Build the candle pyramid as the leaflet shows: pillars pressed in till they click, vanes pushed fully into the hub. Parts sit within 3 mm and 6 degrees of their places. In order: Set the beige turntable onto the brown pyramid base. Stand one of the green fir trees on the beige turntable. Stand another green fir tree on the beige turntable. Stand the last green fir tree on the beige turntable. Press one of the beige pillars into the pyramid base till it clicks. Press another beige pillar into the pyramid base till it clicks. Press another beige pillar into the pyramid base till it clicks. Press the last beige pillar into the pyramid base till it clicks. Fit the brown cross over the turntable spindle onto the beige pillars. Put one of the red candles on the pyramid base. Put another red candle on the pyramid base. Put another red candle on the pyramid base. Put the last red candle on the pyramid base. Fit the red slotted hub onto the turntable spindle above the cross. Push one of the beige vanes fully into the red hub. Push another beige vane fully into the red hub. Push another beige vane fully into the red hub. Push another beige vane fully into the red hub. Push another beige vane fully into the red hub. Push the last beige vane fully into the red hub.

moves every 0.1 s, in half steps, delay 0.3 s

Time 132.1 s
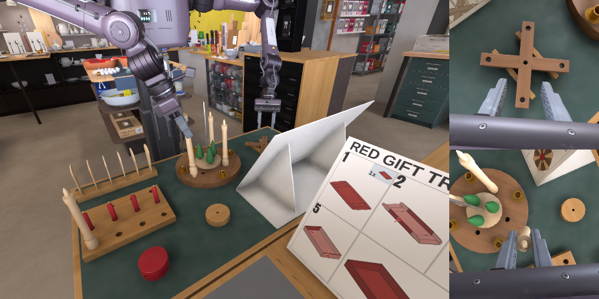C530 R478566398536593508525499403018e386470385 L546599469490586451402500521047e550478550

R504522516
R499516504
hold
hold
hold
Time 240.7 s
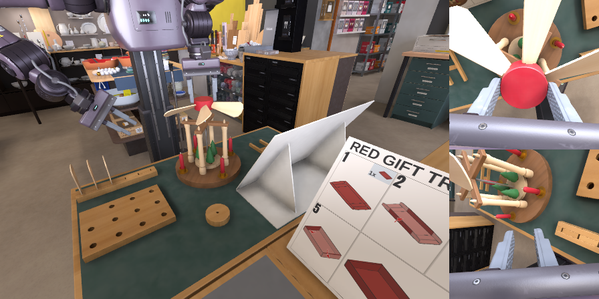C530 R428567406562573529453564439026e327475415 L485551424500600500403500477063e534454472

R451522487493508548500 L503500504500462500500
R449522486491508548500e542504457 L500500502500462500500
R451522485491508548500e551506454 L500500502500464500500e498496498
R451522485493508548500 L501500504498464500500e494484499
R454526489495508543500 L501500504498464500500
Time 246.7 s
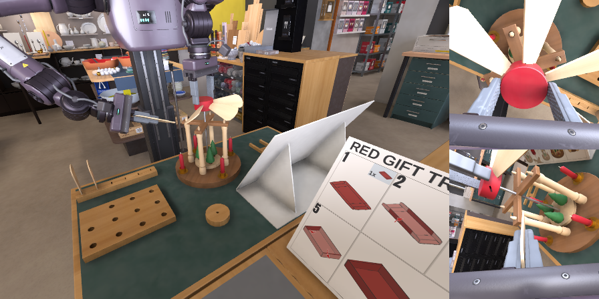C530 R451559415587529540499582442002e336484406 L485551424500600500442500418063e535454472

R537492515
R520498511
hold
hold
R500498502
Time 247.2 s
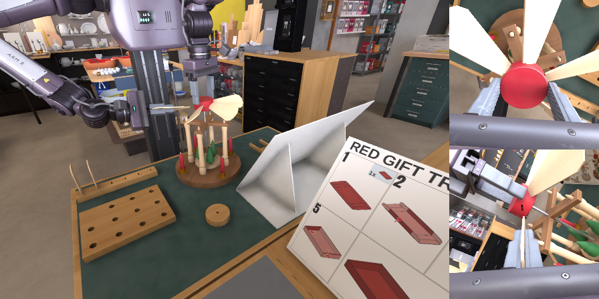C530 R461554419589511544517582445002e343491403 L485551424500600500442500418063e535454472

hold
R502498502500500498500
R502496500501504496500
R503494495501510494500
R503492495503512493500
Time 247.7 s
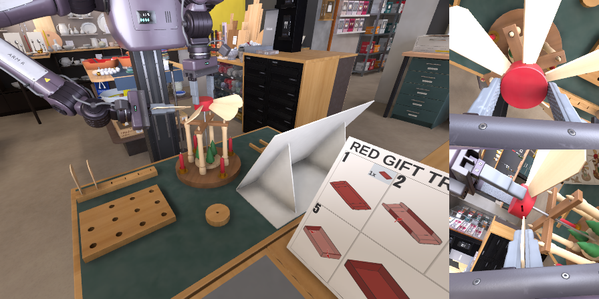C530 R461554419589511544517582445002e343491403 L485551424500600500442500418063e535454472

R503490495503510493500
R506494499
R511498504500502498500
R513500508
R511500508
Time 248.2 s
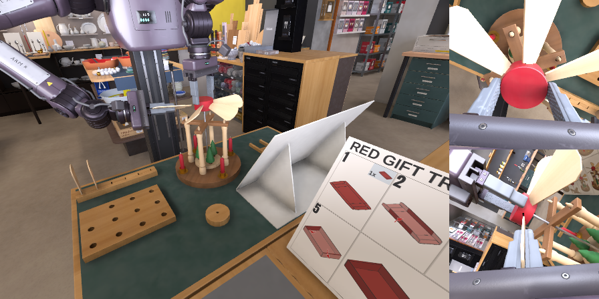C530 R462553417593506537517582445002e342492404 L485551424500600500442500418063e535454472

R511498506
R511498506
R511500506
R511500506
R511498506
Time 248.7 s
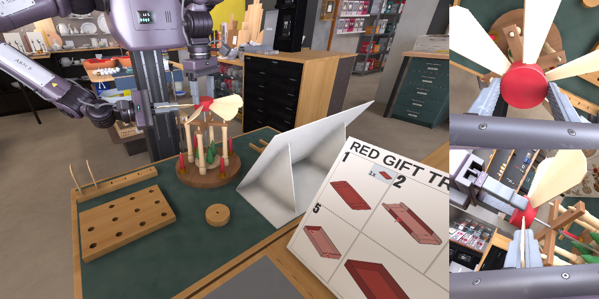C530 R465553418593505537517582445002e344494403 L485551424500600500442500418063e535454472

R511498506
R511500506
R511500506
R509500507
hold
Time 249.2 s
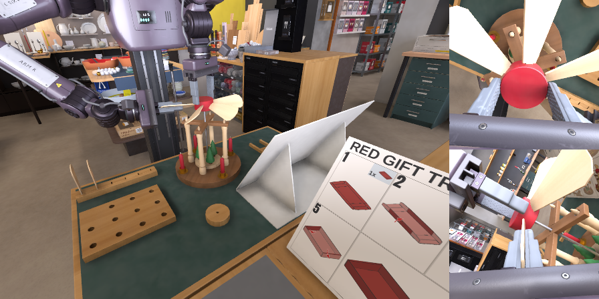C530 R468553419593505537517582445002e346495403 L485551424500600500442500418063e534454472

hold
hold
R500498502
hold
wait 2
R503500504500500500518
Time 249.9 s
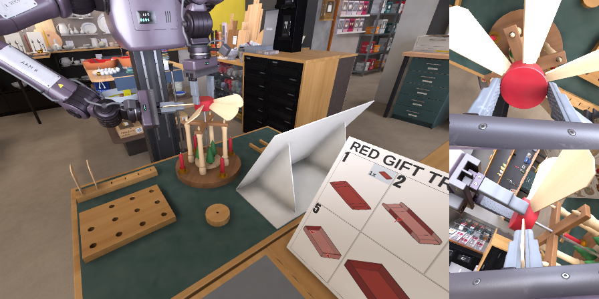C530 R469553419593505537517582445002e346496402 L485551424500600500442500418063e534454472

hold
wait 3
R501498504
R494498501
R479500495
R460500490
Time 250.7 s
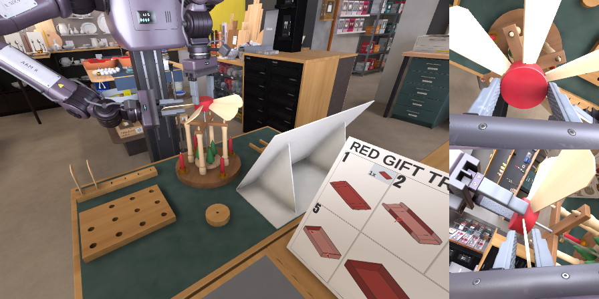C530 R469553419593505537517582445020e346496402 L485551424500600500442500418063e535454472

R434498482
R417500474498500502506
R415508473498502512500
R423516475498502527500
R438524477496504539500
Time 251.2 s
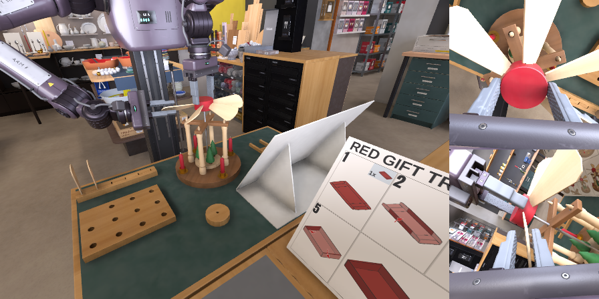C530 R460553417593505537517582445020e340492405 L485551424500600500442500418063e535454472

R448528480495506545500 L503500504500496500500
R450528479493506548500 L503500504500486500500
R448530480494504550500 L501500504500478500500
R446530480494504550500 L501500504500470500500e498498498
R444528480494506550500 L500500502500464500500e493486497
